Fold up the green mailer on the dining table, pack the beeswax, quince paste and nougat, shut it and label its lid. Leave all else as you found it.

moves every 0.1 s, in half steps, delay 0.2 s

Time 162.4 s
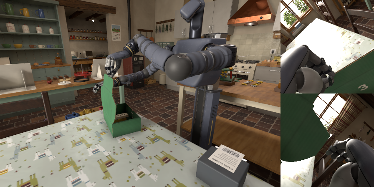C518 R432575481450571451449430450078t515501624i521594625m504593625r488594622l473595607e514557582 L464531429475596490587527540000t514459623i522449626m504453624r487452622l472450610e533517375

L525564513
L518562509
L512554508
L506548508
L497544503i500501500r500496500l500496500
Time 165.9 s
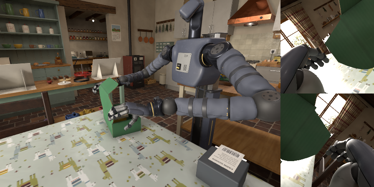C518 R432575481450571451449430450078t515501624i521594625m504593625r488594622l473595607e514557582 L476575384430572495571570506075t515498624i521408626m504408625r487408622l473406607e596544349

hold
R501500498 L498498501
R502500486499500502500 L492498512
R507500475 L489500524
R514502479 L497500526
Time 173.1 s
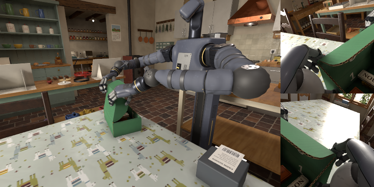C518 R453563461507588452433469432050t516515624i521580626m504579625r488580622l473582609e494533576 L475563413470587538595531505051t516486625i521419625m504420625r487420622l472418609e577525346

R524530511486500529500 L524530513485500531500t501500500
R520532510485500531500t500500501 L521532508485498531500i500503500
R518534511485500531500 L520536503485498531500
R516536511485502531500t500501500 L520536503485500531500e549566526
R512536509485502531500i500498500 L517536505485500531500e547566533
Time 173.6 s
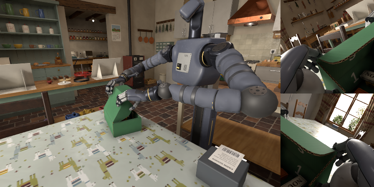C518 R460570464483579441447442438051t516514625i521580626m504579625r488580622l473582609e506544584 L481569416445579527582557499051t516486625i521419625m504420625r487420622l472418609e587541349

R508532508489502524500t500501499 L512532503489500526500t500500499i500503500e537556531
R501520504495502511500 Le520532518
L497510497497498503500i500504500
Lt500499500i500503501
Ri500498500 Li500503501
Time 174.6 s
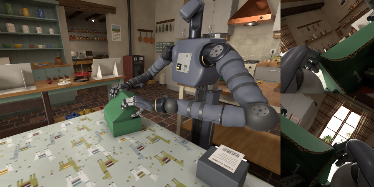C518 R462576466467567433461426445051t515514624i521579625m504579625r488580622l473582609e521561583 L484576417428567519566574492051t515486624i521421626m504420625r487420622l472418609e598555355

R478468542513506491500t501500500i500501500m500502500r500502500l500502500
R487464532518508486500t500499500i500502501l500501500e458414532
R500468515522512481500t500497500i500504501m500503500r500503500l500502500
R506472508525514478500 Lt501498499
R509474506527512478500t500497500i500503500m500502500r500502500l500502500 Lt502498499
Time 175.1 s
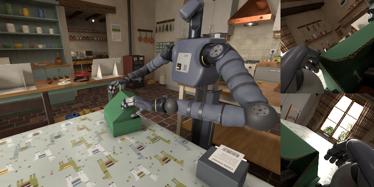C518 R459571473469575442453435441052t515514624i521580625m504581625r488582622l472584609e516549589 L484576417428567519567574492051t514486625i521421626m504420625r487420622l472418609e598555355

R509474506527512478500
R510474503527512478500t500497500i500502500m500502500r500502500l500502500
R514476493527512478500 Li500503499
R519478484526512480500t500497500i500502500m500503500r500502500l500502500
R521480477526512480500m500502500r500502500
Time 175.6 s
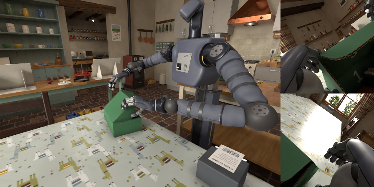C518 R462564475481592465434462435059t515510624i521584626m504584625r488584622l472587609e505537587 L484576417428567519567574492050t515486624i521420626m504420625r487420622l472418609e598555355

R522482473527512478500t500498500i500503500m500502500r500503500l500502500
R525482469527512478500i500502500r500502500 Lt502499501i500503500
R525482469527512478500t500498500i500503500m500502500r500502500l501500500
R523488467527512478500m500502500l500501500
R523496463526514480500t500497500i500502500m500503500r500502500l500502499 Lt501499500
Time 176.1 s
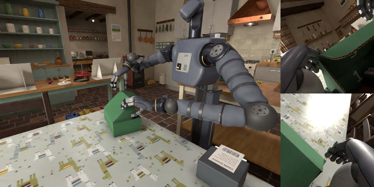C518 R469560469498599489423491437064t515507624i521587626m504586625r488587622l472589609e491539569 L484576417428567519567574492051t515486624i521420625m504420625r487420622l472418609e598555355

R525508453526514480500e463488399
R524518451524512482500 L504498495501500498500t501505500i500498500m500495500r500495500l500495500
R518526472513506489500r500501500 L518488474504496495500t501507500i500496501r500494500l501497500
R514526495 L527480455507492489500t501508500i500495501m500495500
R509516506500500500500 L519484468509488482500t499504499l500498500
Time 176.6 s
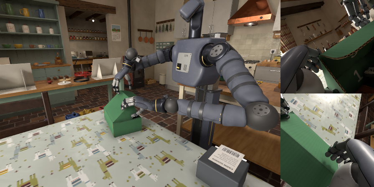C518 R476561458516598510417519448069t514504624i521589626m504589625r488589622l473588610e480537544 L485576416429567519568573493054t516487625i521419625m504418625r487418622l472415609e598555355

L503494488511486476500t499501500i500498500
L495506496512484472500t499499500
Rm500499500 L493508496512482470500
L496506501512482472500
L496506501512484472500e462488496
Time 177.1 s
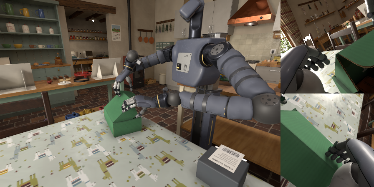C518 R477564458516598510417519448070t514504624i521590625m504590625r488590622l473588610e481538543 L488575410441579518581559508063t515492624i521414626m504415625r487414622l473412609e598546350

Rm500499500 L496506501514484473500
L494506498514484473500
Rm500498500 L494508498512482472500
L494506498512482472500
Ri499499500 L494506500512484472500
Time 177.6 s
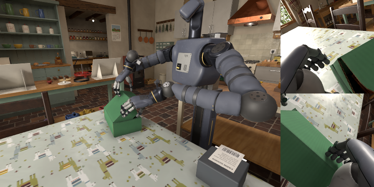C518 R477564459516598510417519448071t514504624i521590625m504590625r488590622l473588610e481538543 L487577409460589520590534527063t515492624i521414626m504415625r487414622l473412609e588544350

L494508500512484472500
Ri500498500 L494510500512484472500e459492507
L493514504511484474500
L491522510507490483500
L491530516504494493500
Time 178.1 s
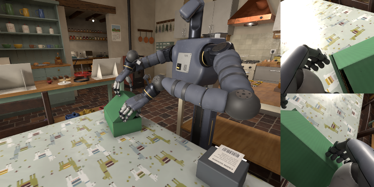C518 R477564459516598510417519448070t514504624i521589625m504590625r488590622l473588610e481538543 L487580410481595526590507543063t515492624i521414626m504415625r487414622l473412609e578543351

L494528513
L498522508
L499518502
L501524502
Rm501498500
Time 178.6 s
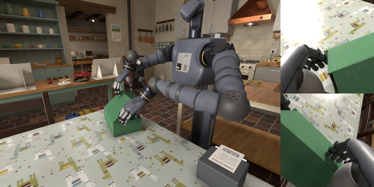C518 R477564459516598510417519448070t514504624i521589625m504589625r488590622l473588610e481538543 L485585412484595528588501547063t515493624i521414626m504415625r487414622l473412609e573545354

L501524502498500499500t499498500
hold
hold
R500506500493500511500t501502500m500499500r500499500l500502499 Lt498497500
R501512502486500521500t501508500i500496500m500498500r500497500l500501500 Lt498497501i500501499
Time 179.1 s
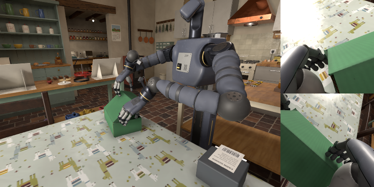C518 R477564459516598510417519448070t514504624i521589625m504589625r488590622l473588610e481538543 L485585412486595529588499547064t516493624i521414626m504415625r487414622l473412609e573545354

R503514505482500526500t501516500i500492500m500496500r500494500l499499500
R501514502482500526500t500508500i500495500m500498500l499499499 Lt497497501
R499510502485500523500t500506500i500494500m500496500r500493500l499495499 Lt497497501
R498510499487500519500t500504500i500494500m500496500r500493500l500494499
R496510499487500517500i500494500
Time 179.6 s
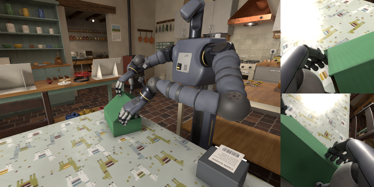C518 R478566459496600498415495447056t515515624i521586625m505586625r488584622l473585610e483542549 L485585412486595529588499547062t516492624i521415625m504415625r487414622l473412609e573545354

R496510499489500518500t500505500i500495500m500496500r500496500l500497500
R494512498486500521500t500505499i500494500r500497500l500498500 Lt497497500
R493514496482500526500t500506499m500497500l500497500
R493514496481500530500i500495500m499497500r500497500l500497500
R492512498482500528500t501506500i500495500l500497500e520520524
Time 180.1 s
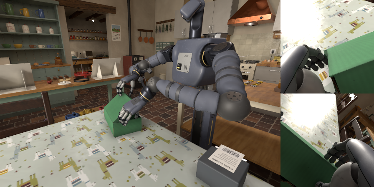C518 R477568458477596486418473449049t515516624i521580625m505581625r488577622l472579609e487546554 L485585412486595529588499547062t516492625i521415625m504415625r487414622l473412609e573545354

R491510495482500526500t501506500m500497500r500497500e519516522 L499524502t497497500
R489510495483500524500t501507500i500496500l500498500
R491510495487500519500m500497499r500497500l500498500
R491508495489500516500t502507499m500498500 Lt497497500
R493510496492500512500
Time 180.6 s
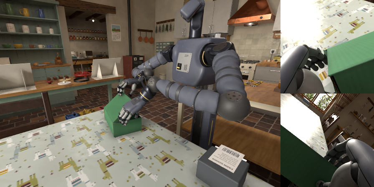C518 R475569458455585472428447455042t514519624i521575625m504577625r488573622l472575609e493551560 L485585413486595529588499547062t515492624i521415625m504415625r487414622l473412609e573545354

R499514498493500511500
R504524501490500514500t502504500i500498500
R507534504487500519500t502505499i500494499m500497499r500498499l500498500
R509540505485500523500l500497500
R508540502485500523500t502506499l500497500e528526510
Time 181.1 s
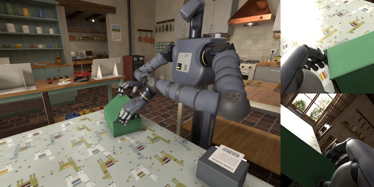C518 R476572458444575465436434460039t514522624i521575626m504575625r488572622l472574609e497555563 L485585413486595529588499547062t515492624i521415625m504415625r487414622l473412609e573545354

R504528501492500514500m500499500r500499500
R499512498496500505500
R495506496
hold
R495504496501500498500t501504500i500497500
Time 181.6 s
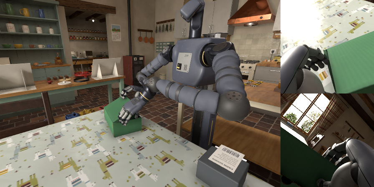C518 R478577459435564459446423466037t514522624i521574625m504574625r488571621l472571609e503560566 L485585413486595529588499547062t515492624i521415625m504415625r487414622l473412609e573545354

R497502497507500489500t500501500i500499500 Lt497497501
R498500499513500481500t500499500i500501500m500501500r500501500l500501500
R498500499515500477500t500498500i500502500m500502500r500502500l500502500
R498500501515500477500t500501500i500499500m500501500r500501500l500501500
R501502502518500474500t500499500i500500499m500501500r500501500l500502500
R505506504520500470500t500496500i500503500m500503500r500504500l500504500e475482485 L500522500t497499500i500497500m500498500r500498500
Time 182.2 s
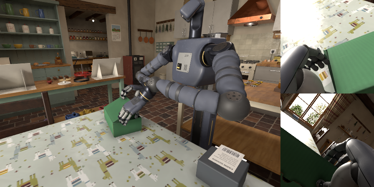C518 R479577459443574464438432461041t514520624i521576625m504575625r488572621l472572609e501559565 L485585413486595529588499547062t515492625i521415625m504415625r487414622l473412609e573545354

R511512505518500474500t500490500i500509500m500510500r500509500l500514500 L503506497
R512518508513500481500t500490500i500509500m500511500r500510500l501511500 L507482489t497498499i500499500m500499500r500499500l500499500
R511524507511500484500i500507500m500509500r500508500l501507500 L509450475495506503500
R511528505508500486500t501497500i500504500m500505500l500503500 L511428468495514505500t501498499i500504500m500504500r500504500l500503500
R508530502508500488500i500501500 L506448477493524504500t502492500i500507500e521456477
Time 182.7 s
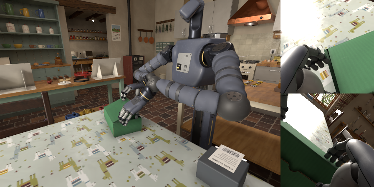C518 R482579461461589476425454453057t514513624i521585625m504585625r488581622l472584609e497556562 L486584412487595528588499547063t513491625i521413625m504413625r487413622l473412609e573545354

R504530501507500489500i500499500m500499500 L496478491493532502500t502497500i500504500r500503500
R502530501504500493500i500498500m500498500 L490494499491538502500t502497500m500501500r500504500l500503500
R502528501503500497500i500497500m500497500 L490496499491538502500t502488499i500507500m500504500r500506500l500506500
R502522501i500497500m500496500 L492496500491536502500t501498500i500504500m500503500r500503500l500503500
R500516500i500497500 L492496500491536502500t500497500i500505500m500505500r500505500l500505500
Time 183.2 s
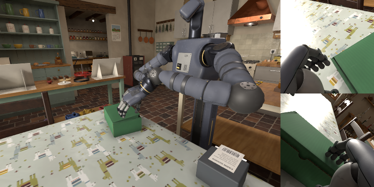C518 R484586462470594481421465450064t515510624i521588625m504590625r488585622l472587609e497557562 L486573407490596525597503525053t514486624i521419625m504417625r487417622l473415609e577536349

Rm500495500 L491496502491538502500i500503500m500505500r500505500l500504500
Rm500494500 L492494500491538502500t500498500i500504500m500505500r500505500l500505500
Rm500494501 L492494500491538502500t500497500i500504500m500505500r500505500l500505500
Ri500498500m500493501 L492496500491538502500i500504500m500505500r500505500l500505500
Ri500499500 L491496502491536504500t500497500i500504500m500505500r500505500l500505500
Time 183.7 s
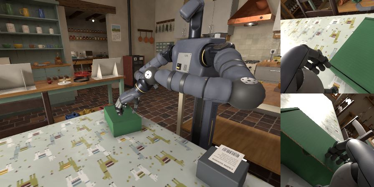C518 R484589462470594482421465450063t515510624i521586625m504589625r488585622l472587609e498558562 L484572407497598519599505490041t515481624i521426625m504423625r487425622l473423609e576532348

Rm501492500 L491496502491536502500t500497500m500505500r500505500l500505500
L492496500491538502500t500497500i500504500m500505500r500505500l500505500
Rm501492499 L492496500491538502500t500493500i500504500m500505500r500505500l500505500
Rm500491499 L494496500489538501500t500491500m500505500r500505500l500505500
L493494502489538501500t500493500i500507500m500505500r500505500l500505500
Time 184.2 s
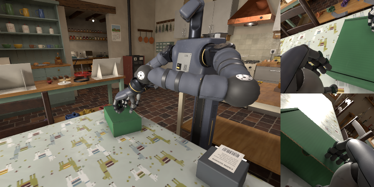C518 R484589462470593481421464450061t515510624i521584625m504588626r488585622l472587609e498558562 L482571407500599512591505460031t515477624i521431625m504430625r487431622l473430609e572531349

L491494502491536502500t500497500i500503500m500505500r500506500l500505500e475490508
Rm500491499 L494496500491536502500t500497500i500504500m500505500r500506500l500505500
L494498500493530502500i500504500m500505500l500504500
L496498501496520501500t500497500m500504500
L498498501498510501500t500497500i500504500m500503500
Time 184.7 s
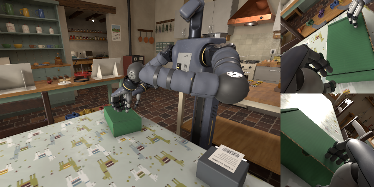C518 R484589462470593481421464450061t515510624i521584625m504586625r488585622l472587609e498557562 L480569407501600503570501428015t515468624i521437625m504439625r487440622l473438609e566529351

Rm500492500 Lt500493498i500503499m500502499
Lt502480493i499509497m500506498
Lt500497499i500501500m500501500
Rm501491500 Lt501489496i500506498m500503499
R501496502e496486499 L500492500t499508503i500498501m500497501e500488500
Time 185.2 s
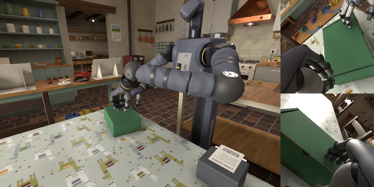C518 R484589462470593481421464450060t515510624i521584625m504585625r488585622l472587609e498557562 L480569407500600500563500422000t516459622i521444624m504444624r487443622l473440609e564529352

R501480502e496470499 L500474500t500502501i500499500m500499500e500472500
R500462500e498458499 L500456500t499508503i500497501m500498501e500458500
R500448500m499504500e498454499 L500448500i500499501m500499501e500452500
R500444500m499507500e496454499 L500448500e498452499
R500452500e498458499 L501454498e500458500
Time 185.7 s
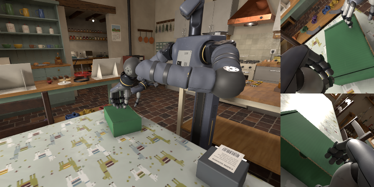C518 R484585462470594482421465450056t515510624i521584625m505577625r488585622l472587609e498552562 L480564407500600500563500422001t515460623i521443625m504444625r487443622l473440609e564524352

R500460500m500504500e500460500 L500460500e500460500
R500468500e502462501 L500470500e500464500
Re504474501 L502484501e502476501
hold
hold
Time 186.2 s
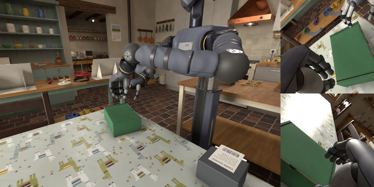C518 R484573462471594482421465450060t515510624i521584625m504584625r488585622l472587609e497541562 L480552407500600500563500422005t515464624i521443626m504443626r487443622l473440609e564512352

L498500499
hold
B499500501
B493500509
B482500525
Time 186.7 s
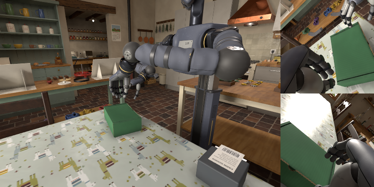C518 R484572462471594482421465450060t515510624i521584625m504584625r488585622l472587609e498540562 L480552407500600500563500422006t515464624i521443626m504443626r487443622l473440609e564511352

R504496499 L506498500 B469499544
R509494498 L511494499 B459498558
B454497562
L506496500 B456498558
B464498547
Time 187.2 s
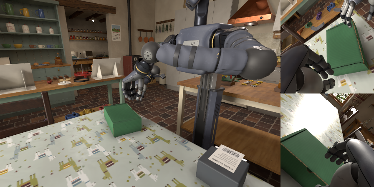C518 R497572454473594479427466441060t515510624i521584625m504584625r488585622l472587609e500540555 L500552399500600500571500430006t515464624i521443626m504443626r487443622l473440609e589511354

L493502504 B476499532
B489500514
R494504498 L490504499
hold
hold
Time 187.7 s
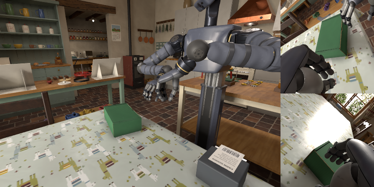C518 R519572447476594475437465431060t515510624i521584625m504584625r488585622l472587609e505540547 L530551393499600500581501441006t515464624i521443626m504443626r487443622l473440609e624511362

hold
hold
hold
hold
hold
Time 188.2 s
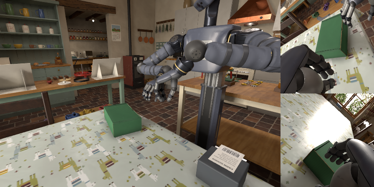C518 R518572448476594475436465431060t515510624i521584625m504584625r488585622l472587609e505540548 L528551393500600500581500441006t515464624i521443626m504443626r487443622l473440609e623511362

hold
R473498509504488499500t500503500i500497500m500497500r500497500l500497500 L533510486501488511500t500501500i500499500m500498500r500498500l500498500
R441496517509476498500t500509500i500495500m500498500r500494500l500494500 L566522472502476521500t500503500i500497500m500497500r500497500l500497500
R427494524511472497500t500504500i500497500m500497500r500497500l500497500 L583526469503472526500
R429494524511472497500t500505500i500495500m500495500r500495500l500495500 L583524471505472526500t500503500i500497500m500497500r500497500l500497500
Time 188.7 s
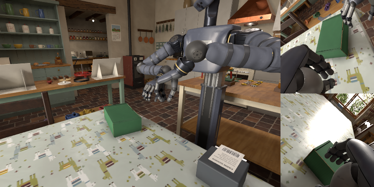C518 R516572448477594475439467429059t515510624i521584625m504584625r488584622l472586609e504538550 L530552392497600501583503444006t515464624i521443626m504443626r487442622l473440609e627512362

R428494522511470497500t500503500i500495500m500495500r500495500l500495500 L579526470505472526500i500498500
R428496522511470497500m500495500 L577528469504472524500t500503500i500497500m500497500r500497500l500497500
R428494522512472495500t500503500i500495500m500495500r500495500l500495500 L575528469504472524500
R432494521510474494500t500503500i500496500m500495500r500495500l500495500 L572526470504472524500t501503500i500497500m500497500r500497500l499497500
R450494515505480497500t500503500i500496500m500495500r500495500l500495500 L553518479501480519500
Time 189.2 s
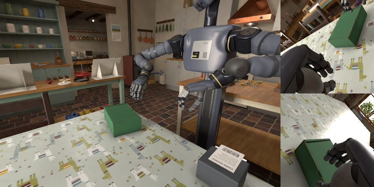C518 R497571454486597481460477411044t515518624i521576625m504577625r488576622l472577609e500519564 L550559383473596500591525467014t514468624i521439626m504439625r487438622l473436609e663510364

R471498509504488499500t500504500i500496500m500495500r500495500l500496500e495474505 L532510490501490511500m500498500
R481502507504492499500t500504500i500496500m500495500e494478498 L519508493502492507500t500501500i500499500
R482500505502494499500t500504500i500496500e496484499 L517508490500492506500
R484500506502494499500t500503500i500499500 L519506491500494506500
R484500506504492499500t501514497i500493499m500496499 L521506491500492506500
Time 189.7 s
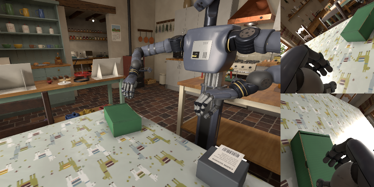C518 R486570458491598485473483405034t515521624i521571625m504571625r488570622l472571609e498509567 L562563378460592497590539482020t515470624i521436626m504436625r487435622l472433609e678502369

R482498505502492499500t499501500i500499500m500501500 L521508491500492506500
R484498504502494501500m500501500 L518508496501494504500
R491500502i500503501
R498500501 L504500501499498502500
hold
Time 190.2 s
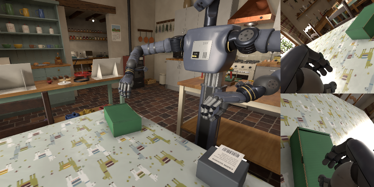C518 R481570460493599486480485403024t515528624i521566625m504568625r488569622l472571609e497506567 L567565376455589495589544489020t515471624i521435626m504435626r487435622l472433609e682500372

Re502500501 L500500500e505512505
Le507516506
Le505514505
Le505512505
Le508520508
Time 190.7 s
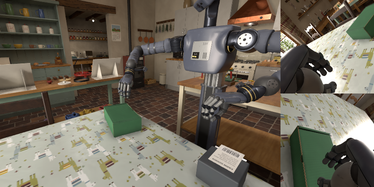C518 R480570460493599487480486403028t515525624i521568626m504568625r488569622l472571609e497506567 L568565376454589495589545490021t515471624i521435626m504435626r487435622l472433609e683502372

Le511526511
Le516536517
Le514536518
Le510530515
Le510536517
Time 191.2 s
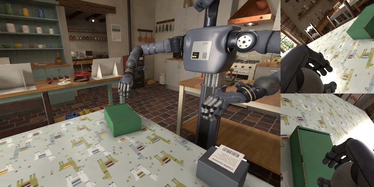C518 R480570460493599487480486403028t515525624i521568626m504568625r488569622l472571609e497506567 L567565376454589495589545490021t515471624i521435626m504435626r487435622l472433609e685505374

Le512550524
Le512564532
Le510572538
Le504580545
R493500502501496498500t500501500i500499500m500499500r500497500l500497500 L507502498501496502500t500502500i500498500m500499500r500498500l500498500e507576552
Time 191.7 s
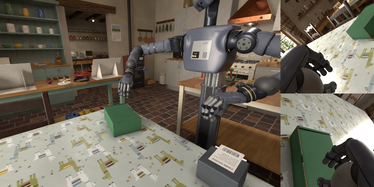C518 R480570460493599487480486403028t515525624i521568626m504568625r488569622l472571609e497506567 L567565376454589495589545489021t515471624i521435626m504435626r487435622l472433609e688517380

R466500510505486497500t501511497i500493498m500497499 L535512487503486511500e534546567
R441498517509478498500t500504500i500495500m500496500r500496500l500496500 L562522477502478521500t500503500i500497500m500497500r500497500l500497500e557524586
R430494520511472497500t500503500i500495500m500496500r500495500l501495500 L576528471503472526500e557534611
R430494522511470497500t500499502i500498501m500496501r500495500l501495500 L579530468504470524500t500503500i500497500m500497500r500497500l500497500
R430494520511470497500t500502501i500495500m500496500r500495500l500495500 L577530467502470523500i500498500
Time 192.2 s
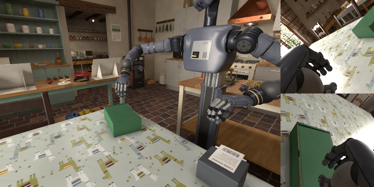C518 R474570462495599490489489401018t515532623i521563625m504566625r488566622l472568609e496504565 L574567373448585493585552498024t515473624i521433626m504434626r487433622l472431609e695532396

R435498520511472497500t500503500i500495500m500495500r500495500l500495500 L572528472502472523500t500502500i500498500m500498500r500498500
R448496515507478498500t500505500m500495500 L555522480501478519500
R466498510504486499500t500505499i500498499m500499500 L537516485501486513500
R484498504504492501500t502518494i500491497m500496498 L519508493500494506500
R496500501t500505498i500497499m500498499
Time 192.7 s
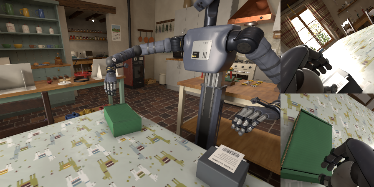C518 R457569468500600498513498401010t515533624i521558626m504559625r488558622l472560609e493505556 L592574365434572480570569520030t515476624i521430626m504431626r487430622l472428609e697550433

Rt501514494i499492497m500495498
Rt499492503i500503501m500502501
Rt500500501i500499500m500501501
Rt500496502i500501501m500502501
Rt500498501i500502501 L498510501496494505500
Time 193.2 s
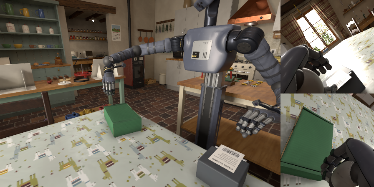C518 R455569468500600500517500401000t515543621i520554624m504555624r488558622l473560609e493505555 L595575364433571478567571522031t515476624i521430626m504430626r487430622l472428609e695552437

R500498500t500496501 L495528505493486517500
Rt500497501 L492538508489480524500
L491540510489478526500
L480544499490480522500
L462548479491484516500t500499500i500501500m500501500r500501500l500501500e405540520
